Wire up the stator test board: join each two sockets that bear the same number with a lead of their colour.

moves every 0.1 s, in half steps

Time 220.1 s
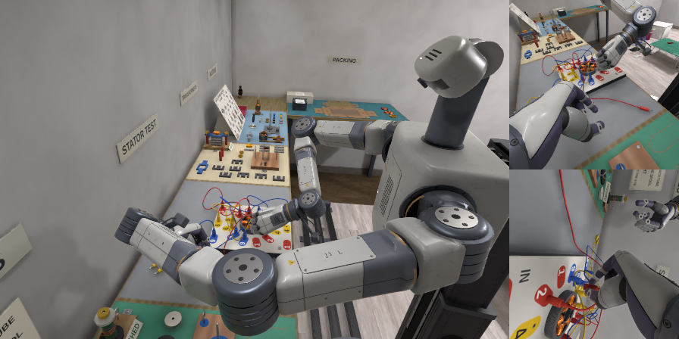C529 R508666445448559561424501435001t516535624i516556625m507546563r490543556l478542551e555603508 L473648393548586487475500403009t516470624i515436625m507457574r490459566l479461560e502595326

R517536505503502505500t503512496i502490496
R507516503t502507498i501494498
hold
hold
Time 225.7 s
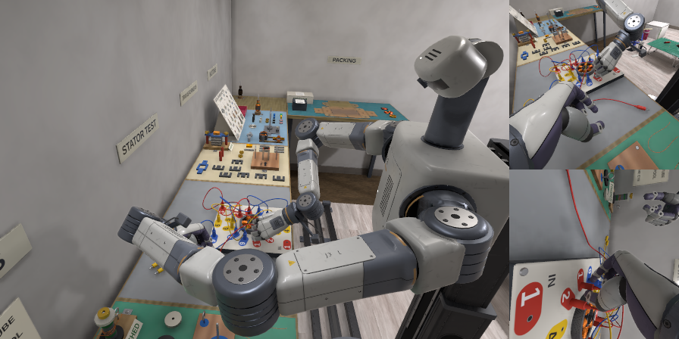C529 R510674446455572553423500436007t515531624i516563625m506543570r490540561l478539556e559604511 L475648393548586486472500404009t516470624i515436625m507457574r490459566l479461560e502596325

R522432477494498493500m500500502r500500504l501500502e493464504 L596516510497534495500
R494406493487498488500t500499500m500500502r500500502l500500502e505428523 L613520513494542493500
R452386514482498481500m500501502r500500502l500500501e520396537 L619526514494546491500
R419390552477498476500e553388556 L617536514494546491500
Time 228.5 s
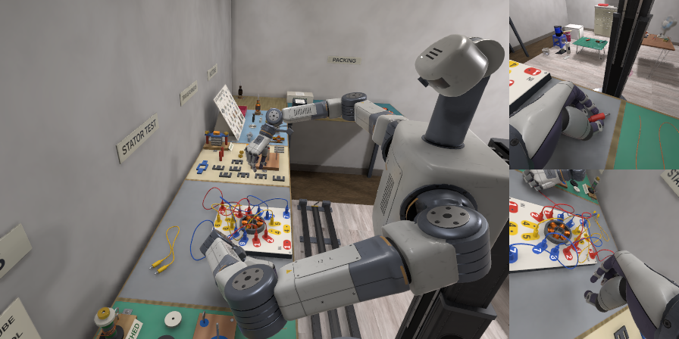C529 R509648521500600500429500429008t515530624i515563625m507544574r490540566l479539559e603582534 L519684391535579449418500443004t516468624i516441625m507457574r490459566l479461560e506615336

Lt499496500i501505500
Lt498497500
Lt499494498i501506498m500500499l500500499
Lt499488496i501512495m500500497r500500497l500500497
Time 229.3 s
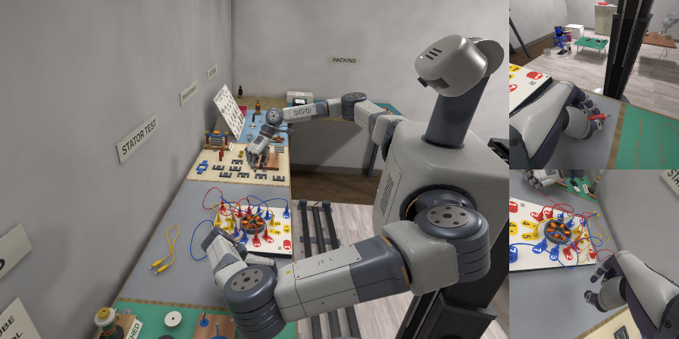C529 R509648521500600500429500429008t515530624i515563625m507544574r490540566l479539559e603582534 L520680392533581452418500443000t515464624i518443625m507456570r490459562l479461556e506613333

L514426518539498531500t501494498i499508497m500500497r500500497
L523430532546496535500t502493498i500509497m500500497r500500497l500500498
L529442549549496537500i501508497m500500497l500500498
L531458561551496536500t502490497i501509497m500500497r500499497l500500498
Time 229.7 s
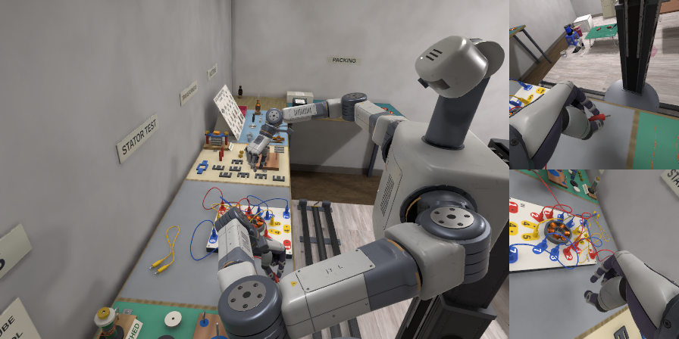C529 R509648521500600500429500429008t515530624i515563625m507544574r490540566l479539559e603583534 L523668399513597478419498441001t516466624i516444625m507456567r490460559l479460553e505604320

L535474568551498536500t502488496i502511496m500500497l500499498
L535488570549498537500t502486496i502512496e506506482
L536492572549498539500t502485495i502514495m500499498r499499499l500499499e504508491
L536494572551496538500t502484495i503516494
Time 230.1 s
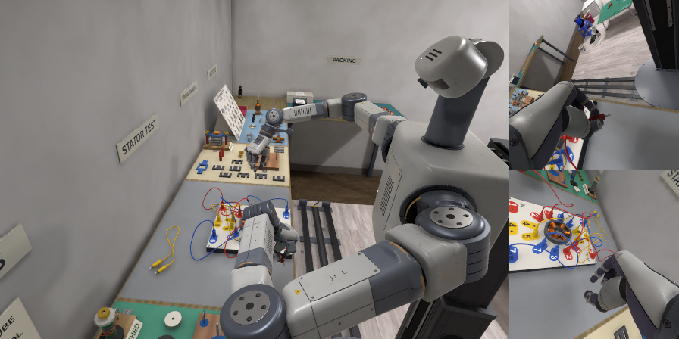C529 R509648521500600500429500429008t515530624i515563625m507544574r490540566l479539559e603583534 L528664414488599511421497439000t516465624i516444626m507456564r490458557l478459551e506605316

L538496574551498538500t502483494i503517493r500498499
L538500572551498536500l500499500
L536502574551498536500
L534508573551496536500
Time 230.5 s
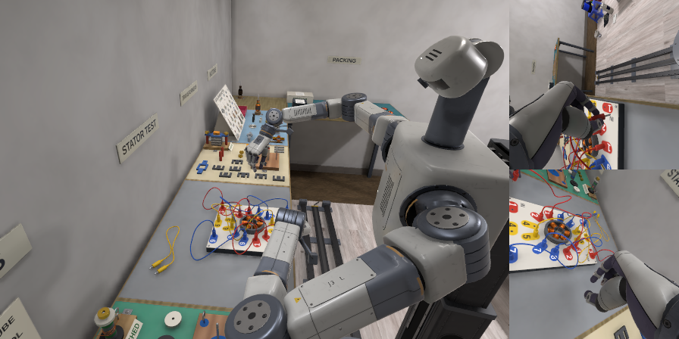C529 R509648521500600500429500429008t515530624i515563625m507544574r490540566l479539559e603583534 L534663429464583542422498437000t516465624i516444625m507455563r490457556l478458551e509614317

L529518570546496535500
L519534559542496532500
L507544543530498524500
L499548525
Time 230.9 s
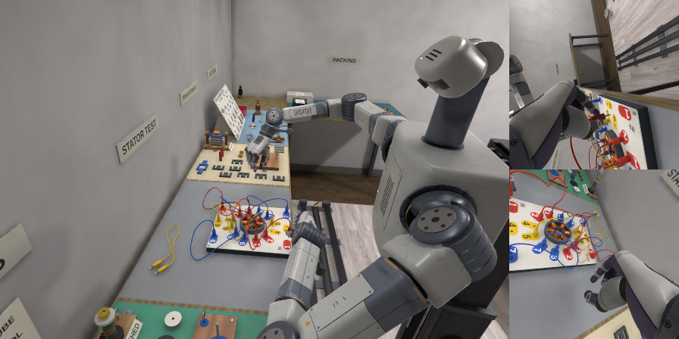C529 R509648521500600500429500429008t515530624i515563625m507544574r490540566l479539559e603583534 L538665441449561561424500436000t516465624i516444625m507455563r490457556l478458551e520634319

L494536511t502486495i503514494
Lt501491497i501509497m500500499
Lt501493498i501507498
Lm499500500
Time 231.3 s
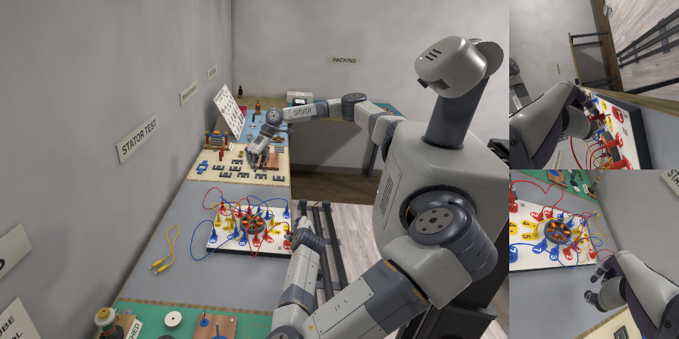C529 R509648521500600500429500429008t515530624i515563625m507544574r490540566l479539559e603583534 L538671443447558562424500435001t517465624i516443626m507455563r490457556l478458551e522637320

Lm500500501r499500501
hold
hold
hold
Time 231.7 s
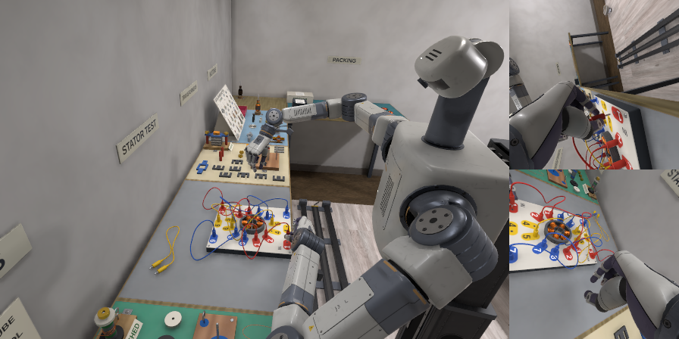C529 R509648521500600500429500429008t515530624i515563625m507544574r490540566l479539559e603583534 L538671443447558562424500435001t517466624i516443626m507455563r490457557l478458551e522637320

hold
hold
hold
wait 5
L500502500
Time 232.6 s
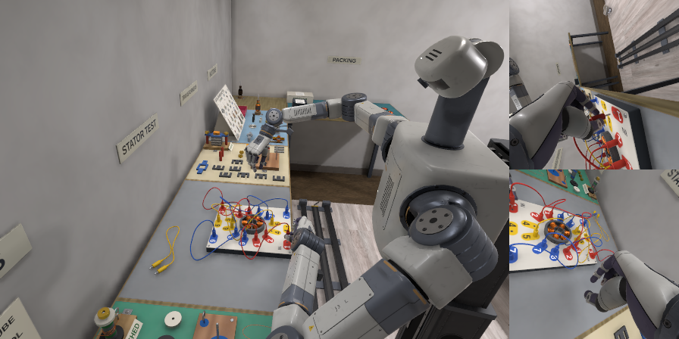C529 R509648521500600500429500429008t515530624i515563625m507544574r490540566l479539559e603583534 L537671443447558562424500435001t517466624i516443626m507455563r489457557l478458551e522637320

L500506502498500500500
L502512502496500503500
L502512502496500503500
L502512500
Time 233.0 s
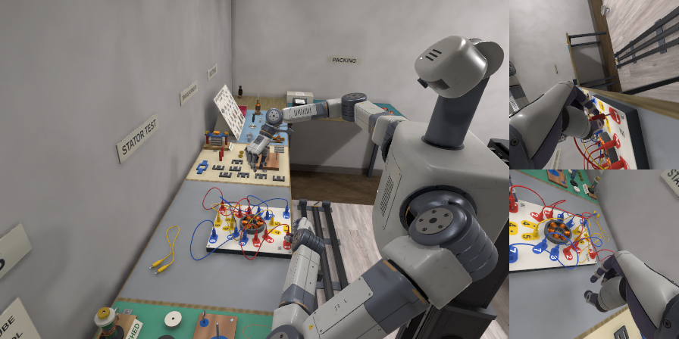C529 R509648521500600500429500429008t515530624i515563625m507544574r490540566l479539559e603583534 L538673443447558561424498435001t517466624i516443626m507455563r489457557l478458551e523637321

L500510500
L500508500
L500506500
L500506500498500498500
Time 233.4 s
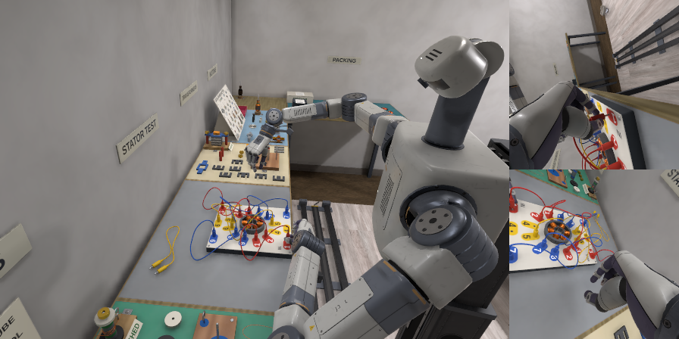C529 R509648521500600500429500429008t515530624i515563625m507544574r490540566l479539559e603583534 L538674443446558561424498435001t517466624i516443626m507455563r489457557l478458551e523638321

L498506500
L498508500t501491497i502510496
L498508500t501489497i502512496r500500499
L500510500t501488496i502513495
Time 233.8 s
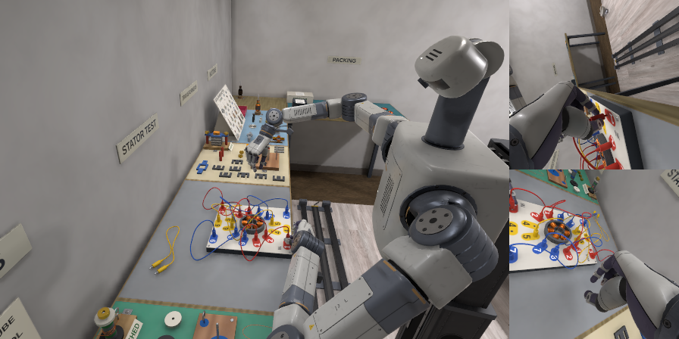C529 R509648521500600500429500429008t515530624i515563625m507544574r490540566l479539559e603583534 L538675443447559561424498435001t516465624i516444625m507455563r489457557l478458551e523638321

L498506500t501486495i502515494m500500499
L498508498t501489497i502512496
Lt501496499i501504499m499500500
Lt501501500i500499500m500500501
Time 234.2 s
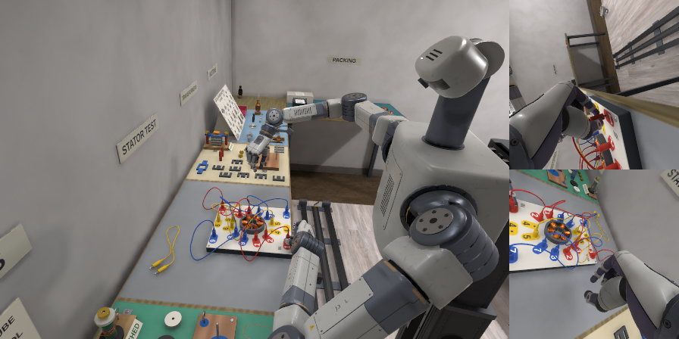C529 R509648521500600500429500429008t515530624i515563625m507544574r490540566l479539559e603583534 L538675443447559561424498436001t516465624i516443626m507455563r490457556l478458551e523638321

Lt501504500i500497500
L498504500
hold
L500496502t500499500
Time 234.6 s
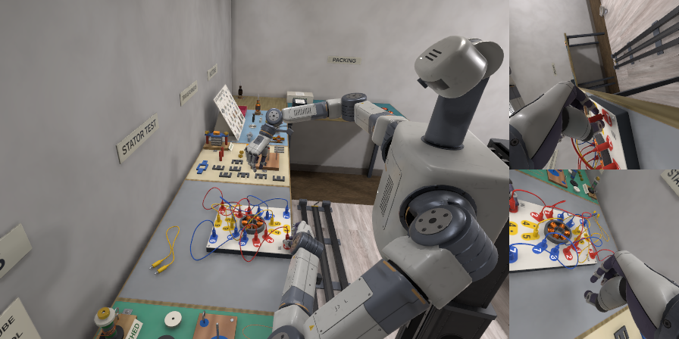C529 R509648521500600500429500429008t515530624i515563625m507544574r490540566l479539559e603583534 L537676443447559561424498435006t517469624i516441626m507455564r490457556l478458551e523638321

L497488505494500493500i499498500m500500502r500501502l500501501
L493478508491500486500t499499500r500502504l501502503
L493482508491500488500m500502505r501503505l501502506
L496492503r501503504
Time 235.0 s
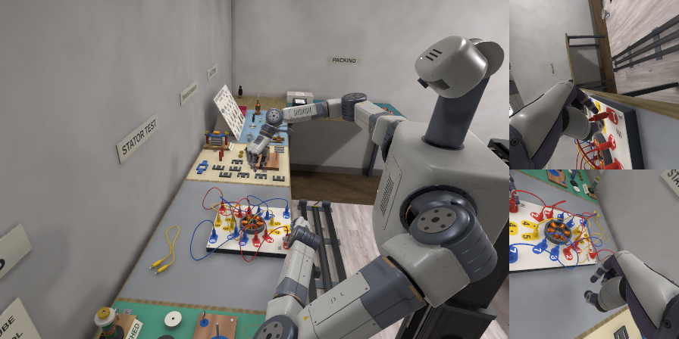C529 R509648521500600500429500429008t515530624i515563625m507544574r490540566l479539559e603583534 L537673444451565558424500435006t516468624i515439626m507456566r490459560l478460554e519633324

Lm499501504r500501503
hold
Lm500500502
Lt499496500i501506500m500500505r500500504l500501503
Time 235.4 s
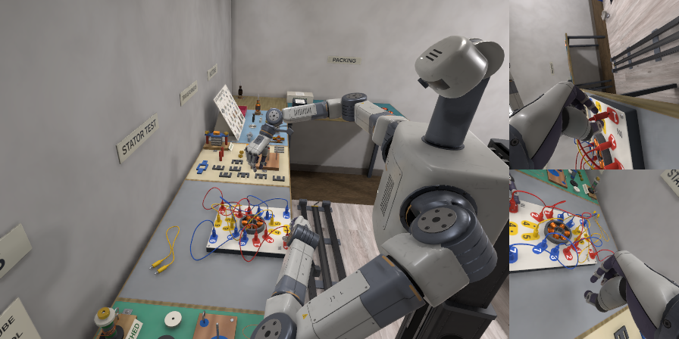C529 R509648521500600500429500429008t515530624i515563625m507544574r490540566l479539559e603583534 L537673444451566558424500435005t516468624i515438626m506457570r490460563l479460557e518633324

L498502500
Li501507499
Lt500493498i501509497m500499500r500499500l501500500
Lt503478492i504523490m500500497r500499498l501500498
